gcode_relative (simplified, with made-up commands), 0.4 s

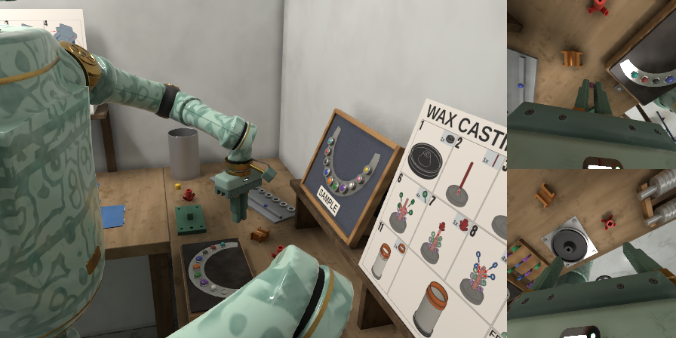R 456 -341 962, 0 0 -100, -8 -100 0, 110. L 398 286 893, 0 0 -100, -73 -69 0, 10. Base. Camera 417 -593 1394, 2 92 -39, 100 -1 1

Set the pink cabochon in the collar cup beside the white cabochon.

T2 G91 G1 X-9.3 Y-89.7 Z-0.7 A0.0 B0.0 C0.0 S7.9
